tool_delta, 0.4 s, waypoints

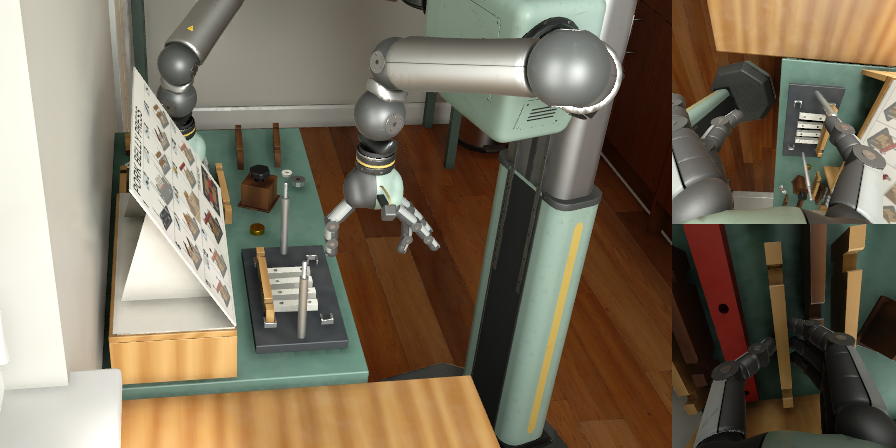R -249 1042 1695, 4 98 17, 99 -6 15, 11, tips 0 -17 146, 23 12 147, 0 12 147, -23 12 147. L 102 854 1245, 0 100 0, -99 0 -17, 96, tips 0 58 145, 23 -102 129, 0 -56 147, -23 -102 129. Base. Camera 1078, 3 55 84, 100 -6 0

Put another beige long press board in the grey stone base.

R501500498500500500489t500518492i500491496m500493496r500491496 L500501499500500500501t500501500i500500500m500500500r500500500 B500500500
